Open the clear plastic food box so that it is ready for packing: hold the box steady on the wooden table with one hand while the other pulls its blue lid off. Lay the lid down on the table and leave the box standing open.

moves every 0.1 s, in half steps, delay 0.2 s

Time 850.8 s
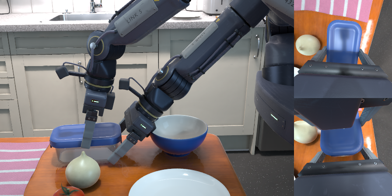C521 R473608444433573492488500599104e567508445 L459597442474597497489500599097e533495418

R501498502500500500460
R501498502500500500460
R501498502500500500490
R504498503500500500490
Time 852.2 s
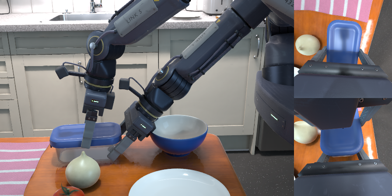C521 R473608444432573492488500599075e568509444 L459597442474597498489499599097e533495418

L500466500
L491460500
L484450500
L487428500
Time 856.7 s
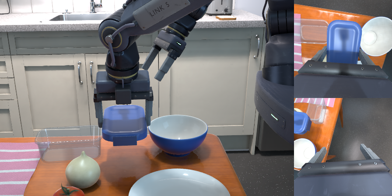C521 R499574499446582482468500595110e573466480 L484589433498597526600500508097e542493382

L502560499
L501544502
L501528502
L503524501500500500510
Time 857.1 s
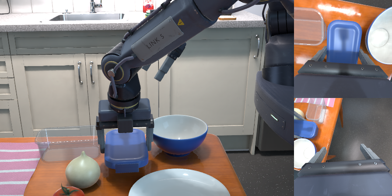C521 R499574499446582482468500595110e573467481 L484602433498597526600500509097e538500382

L502514499500500500509
hold
hold
R501498502 L501500502
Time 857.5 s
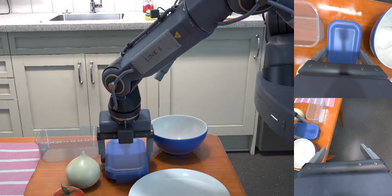C521 R499574499446582482468500595110e573467481 L484608433498597526600500509097e537503382

hold
hold
hold
hold
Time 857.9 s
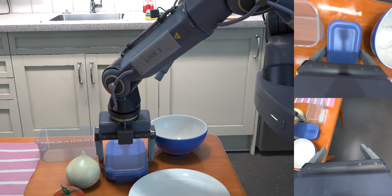C521 R499574499446582482468500595110e573467481 L484608433498597526600500509106e536503382

L503460501
L502424499500500500504
L503398494
L504400486
L502394478
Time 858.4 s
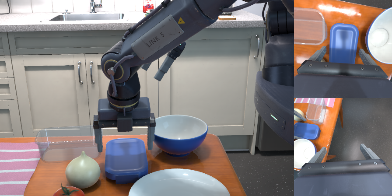C521 R499574499446582482468500595110e573466481 L484598432497597526600500509106e539499381

L503400476
L506438485
L504474495
hold
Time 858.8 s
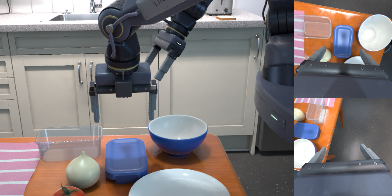C521 R499574499446582482468500595110e573467481 L484577428497597526600501509110e548488379

hold
hold
hold
hold
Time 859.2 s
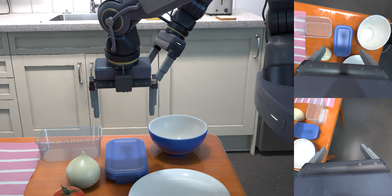C521 R499574499446582482468500595110e573467481 L484576428498597526600500509110e549487379

hold
hold
hold
hold
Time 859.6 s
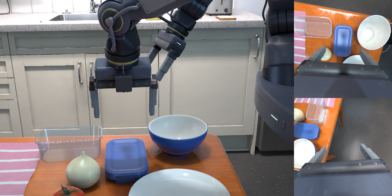C521 R499574499446582482468500595110e573467481 L484576428498597526600500509110e549487379

hold
hold
hold
hold
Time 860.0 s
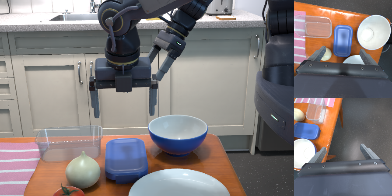C521 R499574499446582482468500595110e573467481 L484576428498597526600500509110e549487379

done
